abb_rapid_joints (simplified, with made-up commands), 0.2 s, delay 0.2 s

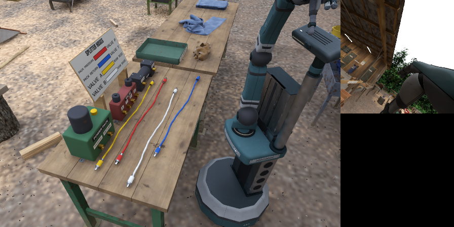R joints -71 -18 43 60 5, 135 279 1613, 22 81 -54, 24 49 84, 96, tips 15 -12 123, 21 106 124, 4 105 125. Torso joints 476. Base. Camera 715 839 1872, -18 -71 -68, -97 24 0
MoveAbsJ [-71.4,-17.6,43.5,60.1,5.2], v10, fine, tool0;
g_MoveTo 96.0;
Set_thumb [15.0,-12.0,123.1];
Set_index [21.1,105.6,124.2];
Set_middle [4.0,105.2,125.3];
Set_torso [476.2];
Set_base [0.0,0.0,0.0];

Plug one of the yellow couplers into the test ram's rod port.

g_MoveTo 71.6;
Set_index [16.1,105.6,124.3];
Set_middle [6.0,43.4,78.1];
